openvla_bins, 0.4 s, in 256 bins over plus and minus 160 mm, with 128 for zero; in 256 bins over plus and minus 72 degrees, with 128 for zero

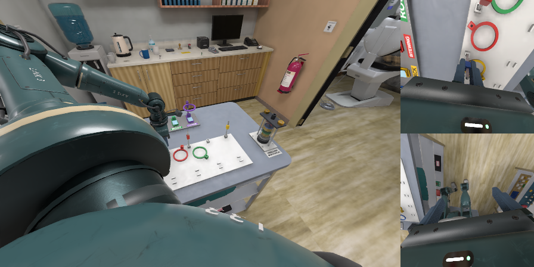R 388 150 113, 0 72 69, 69 50 -52, 110. L -160 43 620, 1 72 69, 34 65 -68, 12. Base. Head 46 44. Camera 545, 0 -72 -69

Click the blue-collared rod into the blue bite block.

128 128 128 128 128 128 255 116 104 116 128 128 128 0 128 128 128 128 128
